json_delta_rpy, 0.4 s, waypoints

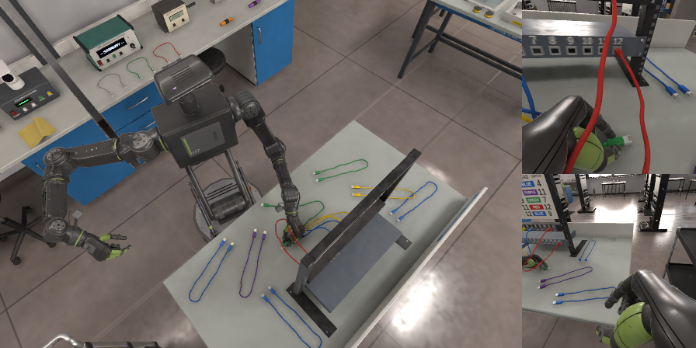R 330 -422 287, -12 63 -77, 98 18 0, 14, tips 15 26 124, 15 67 125, 6 44 74, -10 40 66, -22 39 60. L 532 152 14, 24 -60 -76, -93 -36 0, 2, tips 16 -34 125, 16 -57 126, 7 -45 63, -10 -42 57, -22 -42 51. Base. Camera 859 -54 1322, -47 17 -87, 44 90 -6

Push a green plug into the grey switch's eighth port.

{"right": {"position": {"x": 0.3, "y": 0.0, "z": 0.2}, "grip": 0.14, "thumb": {"thumb_x": 0.1, "thumb_y": 0.3, "thumb_z": 0.0}, "index": {"index_x": -0.7, "index_y": 0.2, "index_z": -0.1}, "middle": {"middle_x": 0.0, "middle_y": -0.2, "middle_z": -0.6}, "ring": {"ring_x": -0.1, "ring_y": 0.0, "ring_z": -0.2}, "little": {"little_x": 0.2, "little_y": 0.0, "little_z": 0.1}}, "left": {"position": {"x": -0.1, "y": 0.4, "z": 12.3}, "rotation": {"roll": 0.4, "pitch": -0.2, "yaw": 0.6}, "grip": 0.00, "thumb": {"thumb_x": 0.9, "thumb_y": -16.0, "thumb_z": -5.0}, "index": {"index_x": 3.1, "index_y": 16.0, "index_z": -6.0}, "middle": {"middle_x": 0.0, "middle_y": 0.1, "middle_z": -0.5}, "ring": {"ring_x": -0.2, "ring_y": -0.2, "ring_z": -0.5}, "little": {"little_x": 0.6, "little_y": 0.8, "little_z": 0.5}}, "base": {"forward": 0.0, "left": 0.2, "turn_left": 0.0}}
